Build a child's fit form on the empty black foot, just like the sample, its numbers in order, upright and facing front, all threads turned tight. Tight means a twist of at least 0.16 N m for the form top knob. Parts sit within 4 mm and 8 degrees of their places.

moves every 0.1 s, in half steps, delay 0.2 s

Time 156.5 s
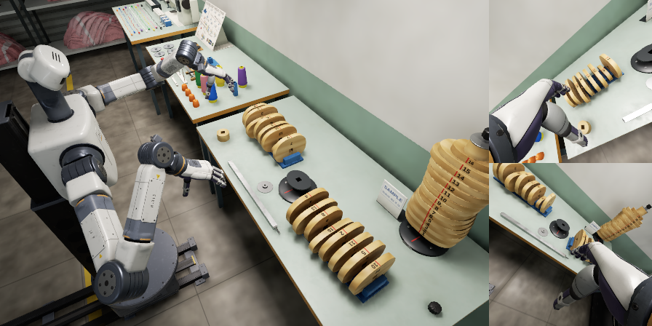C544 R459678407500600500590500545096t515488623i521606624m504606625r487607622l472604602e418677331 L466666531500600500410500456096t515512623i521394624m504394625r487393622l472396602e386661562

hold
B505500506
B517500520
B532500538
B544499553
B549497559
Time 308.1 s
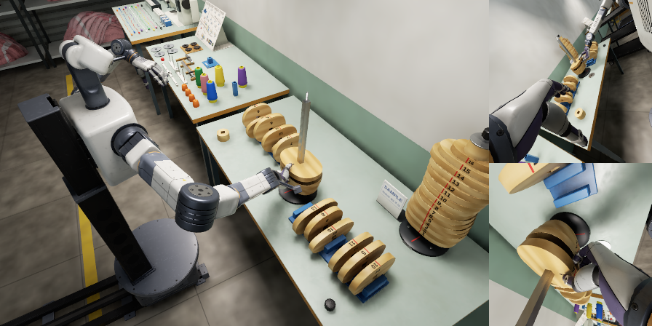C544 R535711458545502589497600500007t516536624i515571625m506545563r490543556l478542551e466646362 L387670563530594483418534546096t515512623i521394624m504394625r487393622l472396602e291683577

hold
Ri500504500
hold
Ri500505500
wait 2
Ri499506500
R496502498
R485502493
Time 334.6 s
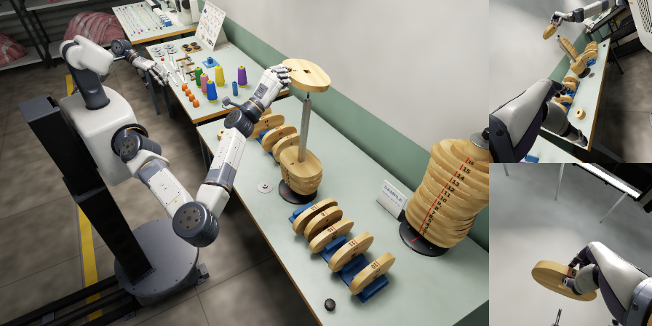C544 R531616461574507567510401498007t515531624i515562625m507545563r490543556l478542551e460664357 L388670563530594483418534546096t515512623i521394624m504394625r487393622l472396602e292684577

R504524495497492490500
R500510500500496493500
hold
hold
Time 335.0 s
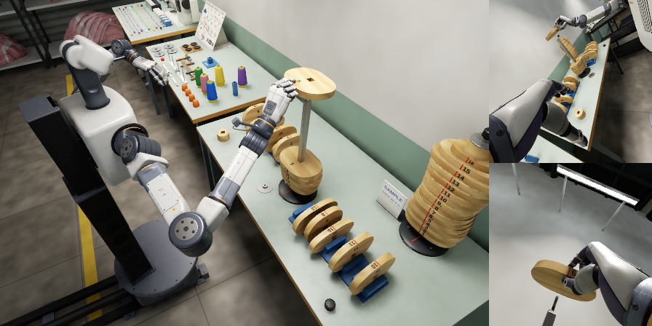C544 R533623459570501572501400500007t515531624i515562625m507545563r490543556l478542551e458668357 L388670563530594483418534546096t515512623i521394624m504394625r487393622l472396602e292684577

hold
hold
hold
hold
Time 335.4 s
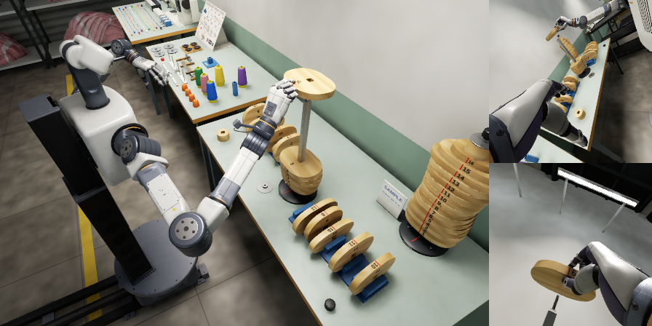C544 R533623459569500572500400500007t515531624i515562625m507545563r490543556l478542551e458668357 L388670563530594483418534546096t515512623i521394624m504394625r487393622l472396602e292684577

hold
hold
R499510498500500497500
R499520498501500494500
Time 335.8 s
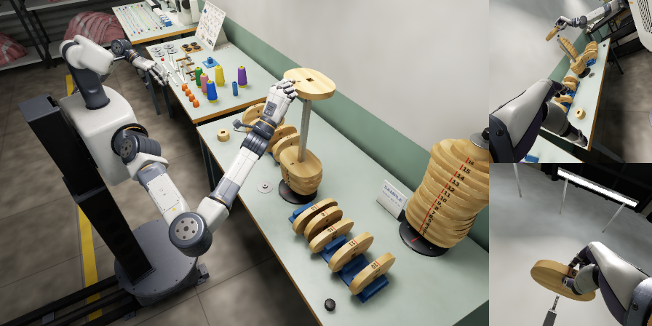C544 R533623459569500572500400500007t515531624i515562625m507545563r490543556l478542551e458668357 L388670563530594483418534546096t515512623i521394624m504394625r487393622l472396602e292684577

R499528498
R500534500502502496500
R500536500502502496500
R498534501e498492497
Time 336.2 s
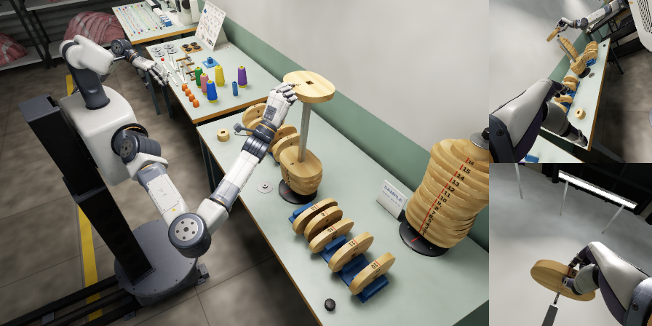C544 R533627459569498572497400499007t516531624i515562625m507545563r490543556l478542551e457669356 L388670563530594483418534546096t515512623i521394624m504394625r487393622l472396602e292684577

R500534500e497488495
R500534500e499484496
R500530500e500486497
R498524501e502490499
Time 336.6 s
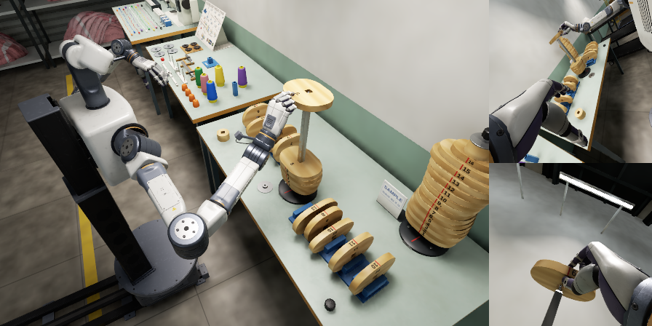C544 R533635458570497571496400499007t516531624i515562625m507545563r490543556l478542551e457667355 L388670563530594483418534546096t515512623i521394624m504394625r487393622l472396602e292684577

hold
hold
hold
hold
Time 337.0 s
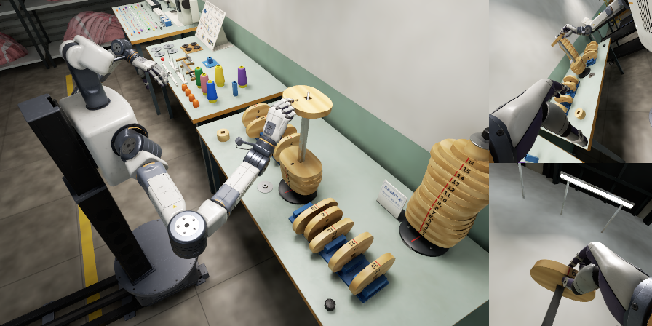C544 R533640459570497571496400499007t516531624i515562625m507545563r490543556l478542551e457666355 L388670563530594483418534546096t515512623i521394624m504394625r487393622l472396602e292684577

R500500500
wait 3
R500510500
R500526500
R497548500e507480503
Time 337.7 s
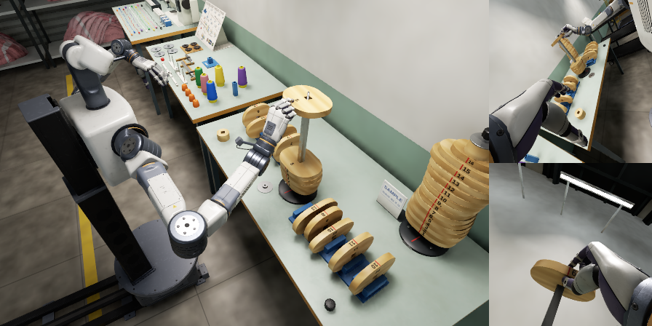C544 R533640459570497571496400499007t516531624i515562625m507545563r490543556l478542551e457666355 L388670563530594483418534546096t515512623i521394624m504394625r487393622l472396602e292684577

R497568500e513470505
R500586500e524470513
R500598500t500521493i504478492e534474520
R500604500e542482531
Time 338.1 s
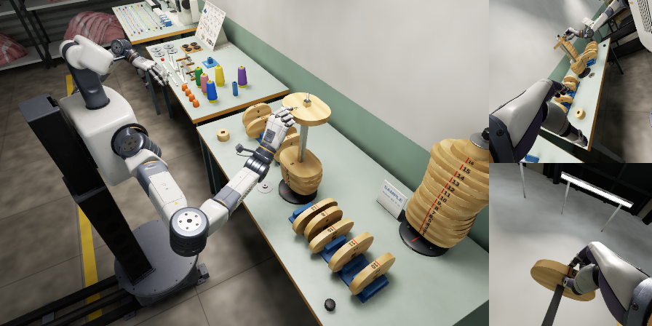C544 R532652458570497571496400499007t516531624i515562625m507545563r490543556l478542551e460661357 L387670563530594483418534546096t515512623i521394624m504394625r487393622l472396602e292684577

R500606500
R498604501
R498602501e549510551
R500596500e544522547 Le501500502
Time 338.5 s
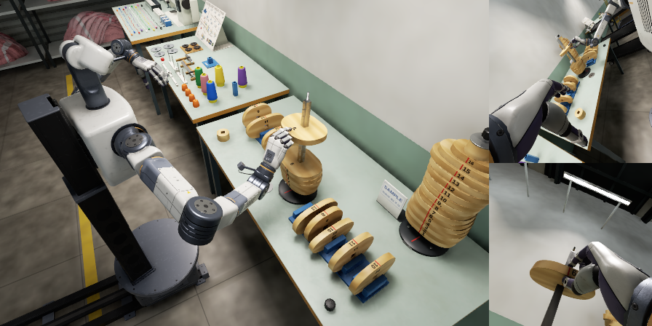C544 R532674458570496572496400499007t515531624i516562626m507545563r490543556l478542551e470658365 L388670563530594483418534546096t515512623i521394624m504394625r487393622l472396602e292684577

R500588500e538526547
R499572498e528528539
R498552501
R498538501
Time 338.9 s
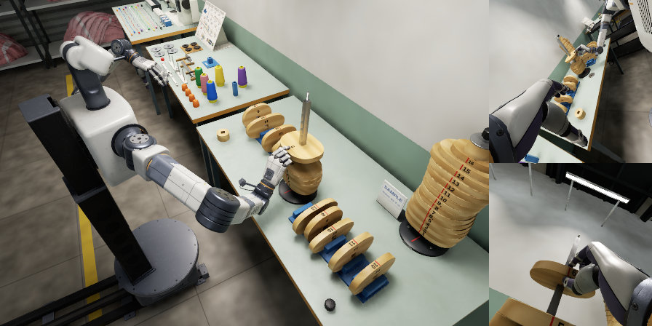C544 R532695458570496572496400499007t514531624i516562626m507545563r490543556l478542551e478663374 L388670563530594483418534546096t515512623i521394624m504394625r487393622l472396602e292684577

R500526500502500499500
R500514500
hold
hold
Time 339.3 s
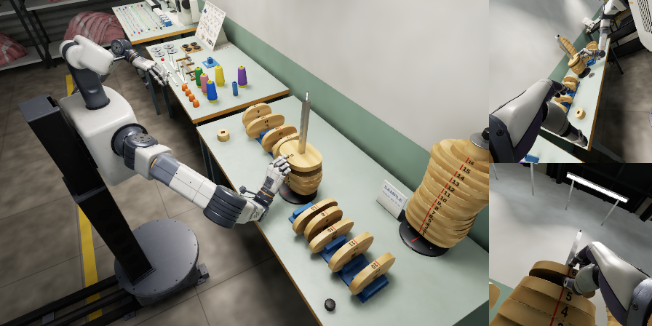C544 R532702458570496572496400498007t514532624i516562626m507545563r490543556l478542551e480667378 L388670563530594483418534546096t515512623i521394624m504394625r487393622l472396602e292684577

Rt501510497i501488496
Rt501500500i500500501
Rt500498500i500502500
Rt500496500i501503499
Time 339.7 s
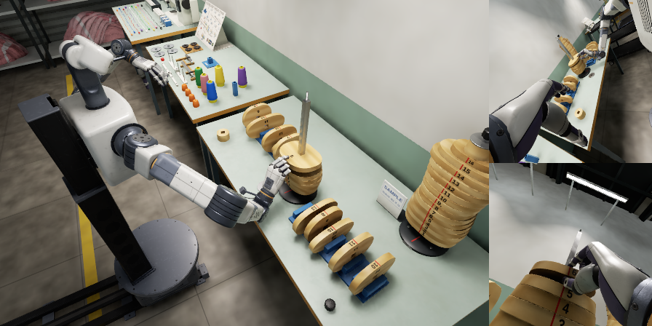C544 R532702458570496571496400498008t514531624i516563626m507545563r490543556l478542551e480667378 L388670563530594483418534546096t515512623i521394624m504394625r487393622l472396602e292684577

Rt500494500i500505499m500500502r500499502l500499501
R500502500498500501500t500493500m500499506r500497503l500499504
Rt501492501i499502500m500500507r500498506l500499503
Rt501491501m500500506r500499504l501499505
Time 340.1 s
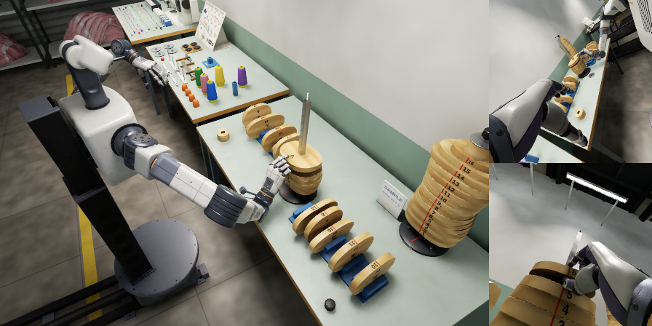C544 R532702458570496571496400498012t514530624i516568626m507545564r490542557l478541552e480666378 L387670563530594483418534546096t515512623i521394624m504394625r487393622l472396602e292684577

Rt501491501m500500502
Rt501490501i500499500m500500502r500500502l501499504
R496506498t501490501m500500502r500500502
R488506494t501489502r500500502
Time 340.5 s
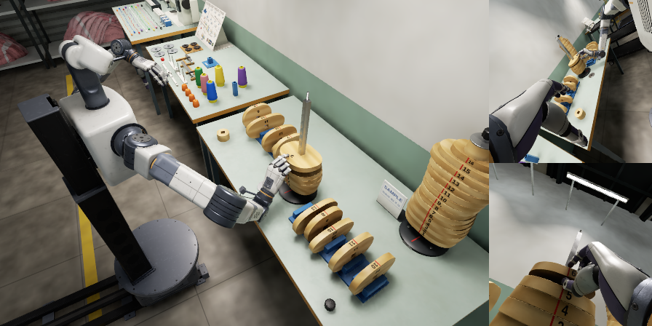C544 R532702458570496571496400499013t515528623i515569626m507544570r490540562l479540557e480666377 L387670563530594483418534546096t515512623i521394624m504394625r487393622l472396602e292684577

R477506489500500500500m500500502r500500502
R471504486t500490501r500500502
R471502486501502502500m500500502
R473500490502504506500t499499500
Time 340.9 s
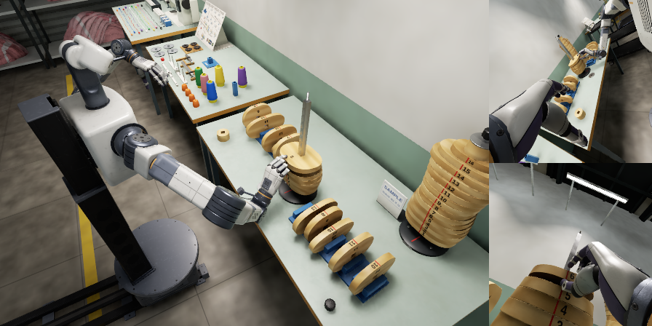C544 R528702457570496571496400499020t516522625i515569626m507544573r490540565l479539559e478666375 L387670563530594483418534546096t515512623i521394624m504394625r487393622l472396602e292684577

R475498496503508515500t499506500
R476494505505514524500t499508500
R479492515504518529500
R482490523500520532500
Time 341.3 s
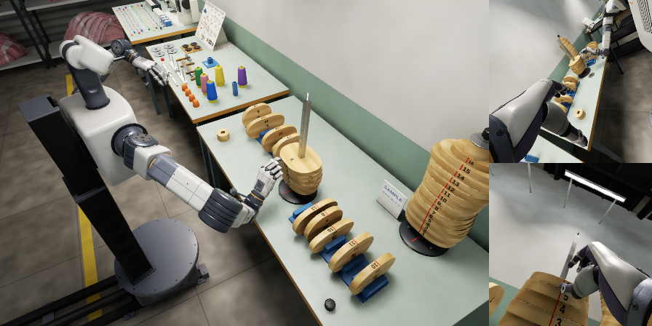C544 R523702455573501568504400497021t515521625i515569626m507544574r490540566l479539559e476664372 L388670563530594483418534546096t515512623i521394624m504394625r487393622l472396602e292684577

R487488526500520532500
R490488531500518532500
R493488535500518532500
R495490538500520532500
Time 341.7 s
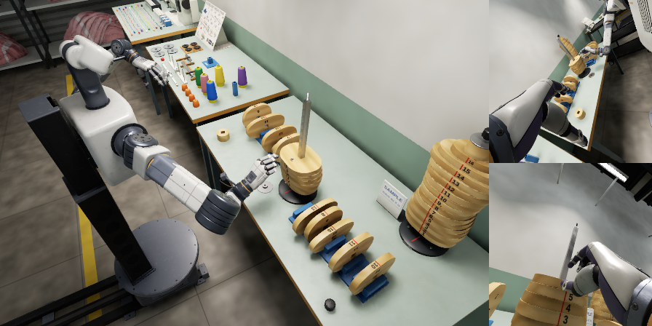C544 R519701459580518557526404493017t515525625i515569626m507544574r490540566l479539559e476664372 L387670563530594483418534546096t515512623i521394624m504394625r487393622l472396602e292684577

R499488540500520532500
R502490540500518532500
R503490542500518532500
R506490543500520532500
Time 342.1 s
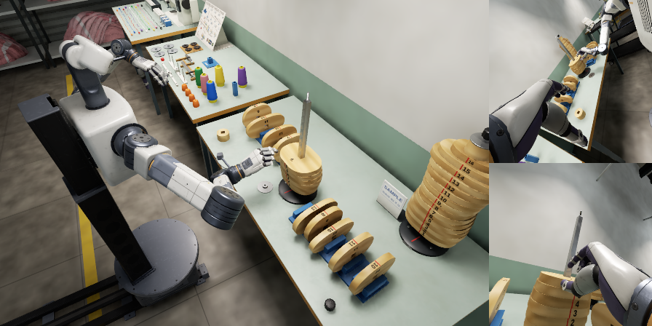C544 R519699467581537545547413487017t515525625i515569626m507544574r490540566l479539559e480665378 L387670563530594483418534546096t515512623i521394624m504394625r487393622l472396602e292684577

R510490545500520532500
R514492544500522532500
R517494544502522530500
R517494544502522530500e529492572
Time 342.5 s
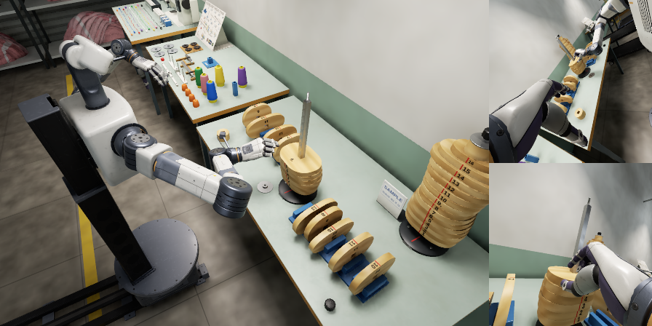C544 R520697476576556534564426479017t515525625i515569626m507544574r490540566l479539559e487666390 L387670563530594483418534546096t515512623i521394624m504394625r487393622l472396602e292684577

R520496545504522529500
R523496545505524528500
R524500544506526530500
R525500546508526529500
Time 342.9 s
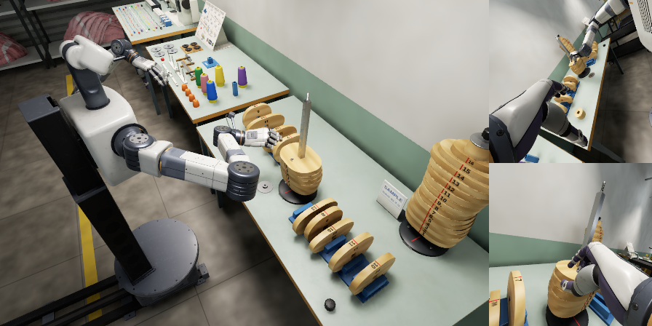C544 R524697486567571524574442465017t515525625i515569626m507544574r490540566l479539559e493665405 L387670563530594483418534546096t515512623i521394624m504394625r487393622l472396602e292684577

R525502546509526526500
R528504546509526523500
R530506545509526523500e504500571
R531508544511528522500
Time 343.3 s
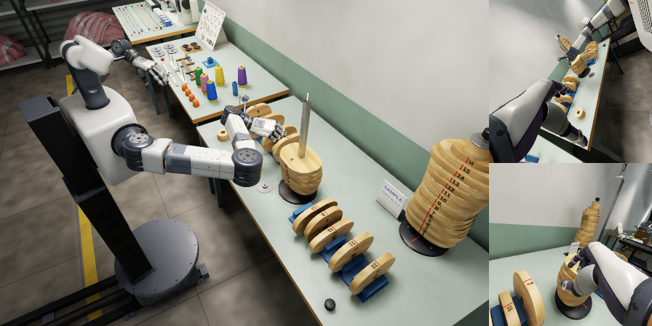C544 R529697495555582517575461448017t515525625i515569626m507544574r490540566l479539559e495666421 L387670563530594483418534546096t515512623i521394624m504394625r487393622l472396602e292684577

R533510543512528521500
R532514541511528519500
R531518540511528519500
R528524539512530521500
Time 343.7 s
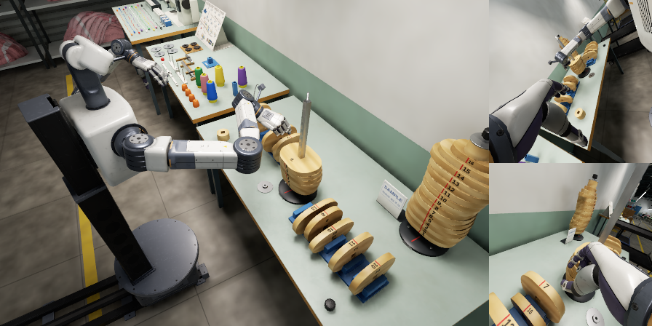C544 R536700505544589514568478430017t515525625i515569626m507544574r490540566l479539559e495667435 L387670563530594483418534546096t515512623i521394624m504394625r487393622l472396602e292684577

R525528531511528522500
R520532525510524520500
R514530517509518516500
R509524509505512511500
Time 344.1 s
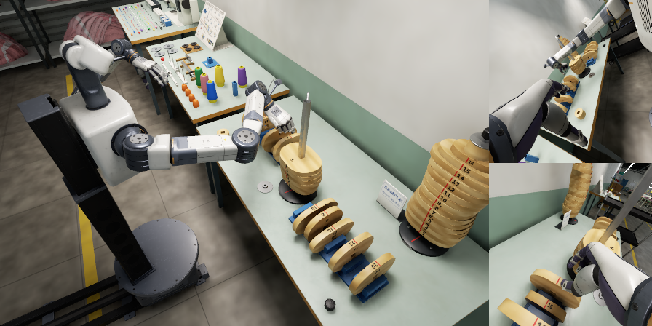C544 R541705512531594513553494416017t515525625i515569626m507544574r490540566l479539559e492670449 L387670563530594483418534546096t515512623i521394624m504394625r487393622l472396602e292684577

R504514502502508506500
R500506500
hold
hold
